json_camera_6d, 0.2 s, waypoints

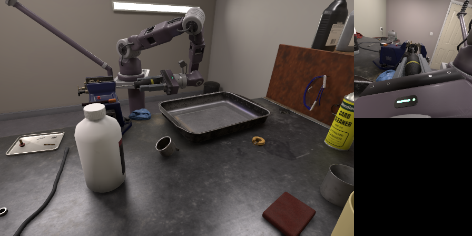R -145 -135 795, -92 16 -36, -35 -76 55, 35. Camera 1256, 3 -89 -46
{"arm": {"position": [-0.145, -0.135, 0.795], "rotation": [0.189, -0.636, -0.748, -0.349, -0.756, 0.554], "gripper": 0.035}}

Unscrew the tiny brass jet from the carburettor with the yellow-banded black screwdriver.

{"arm": {"position": [-0.144, -0.136, 0.795], "rotation": [-0.022, -0.932, -0.362, -0.399, -0.324, 0.858], "gripper": 0.025}}
